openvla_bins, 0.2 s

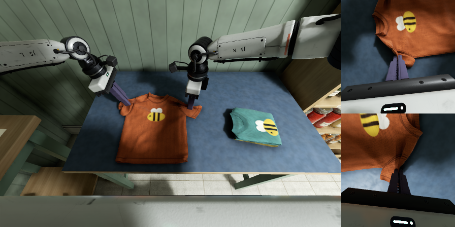R 90 -35 599, 0 58 81, 27 -78 56, 3. L -193 -51 586, 34 54 77, -1 82 -58, 3. Base. Head 0 54. Camera 481, 0 -58 -81

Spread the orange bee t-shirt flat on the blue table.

127 126 126 128 122 126 2 128 127 126 128 127 128 0 128 128 128 128 128
